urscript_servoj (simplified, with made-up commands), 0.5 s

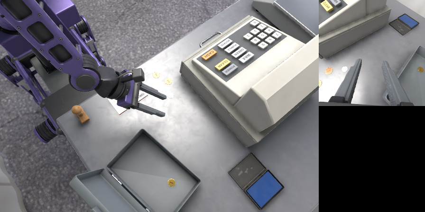R joints 2 33 10 120 111 26 33, 552 181 150, 49 54 -68, 74 -67 0, 43. Torso joints 84. Camera 728 27 766, -27 23 -94, 61 79 1
servoj([0.0289, 0.5673, 0.1739, 2.1005, 1.9292, 0.4562, 0.5801])
rq_move(117)
set_torso([0.084])

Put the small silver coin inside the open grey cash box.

servoj([-0.3429, 0.6998, 0.0615, 2.0396, 2.3379, 0.2049, 0.4921])
